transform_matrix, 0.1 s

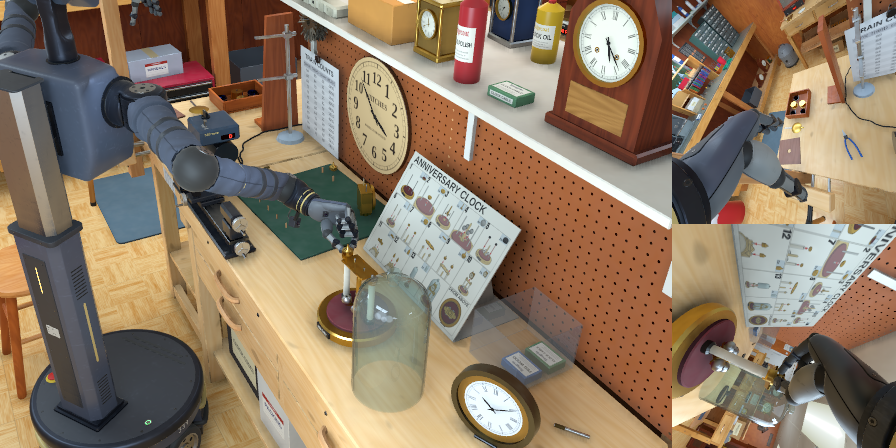R 95 -757 173, -71 -64 -29, 67 -74 0, 0, tips 16 36 123, 16 57 123, 6 43 67, -10 40 59, -21 39 54. L 542 177 456, 0 0 -100, -100 0 0, 96, tips 15 12 123, 21 -106 124, 4 -106 125, -13 -107 122, -28 -104 102. Base. Camera -1116 -1379 1111, 74 40 -54, 47 -88 0
right matrix: 0.217 0.671 -0.709 0.095 0.195 -0.741 -0.642 -0.757 -0.956 0.001 -0.292 0.173; gripper: 0.000; thumb: 0.016 0.036 0.123; index: 0.016 0.057 0.123; middle: 0.006 0.043 0.067; ring: -0.010 0.040 0.059; little: -0.021 0.039 0.054
left matrix: 0.000 -1.000 -0.001 0.542 -1.000 0.000 -0.002 0.177 0.002 0.001 -1.000 0.456; gripper: 0.096; thumb: 0.015 0.012 0.123; index: 0.021 -0.106 0.124; middle: 0.004 -0.106 0.125; ring: -0.013 -0.107 0.122; little: -0.028 -0.104 0.102
base: 0.000 0.000 0.000

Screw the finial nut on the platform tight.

right matrix: 0.246 0.546 -0.801 0.088 0.159 -0.838 -0.523 -0.762 -0.956 0.001 -0.293 0.172; thumb: 0.017 0.048 0.118; index: 0.018 0.048 0.120; middle: 0.006 0.043 0.066; ring: -0.010 0.041 0.058; little: -0.021 0.040 0.053
left matrix: 0.000 -1.000 0.000 0.541 -1.000 0.000 0.000 0.175 0.000 0.000 -1.000 0.456
